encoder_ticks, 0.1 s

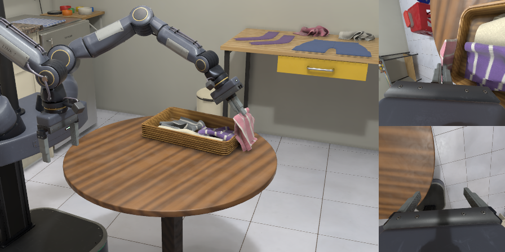R joints 4 20 7 113 -29 52 21, 408 -229 152, 0 0 -100, 0 -100 0, 110. L joints 29 55 29 64 -55 28 -79, 736 351 120, 64 -2 -77, -76 3 -64, 3. Torso joints 440. Camera 1275 -1134 731, -42 82 -39, 89 45 0
2097,2273,2125,3328,1723,2637,2284,110,2374,2673,2374,2773,1428,2371,1145,3,440

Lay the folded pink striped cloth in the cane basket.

2097,2274,2125,3328,1723,2637,2284,110,2384,2643,2347,2843,1413,2328,1183,0,440
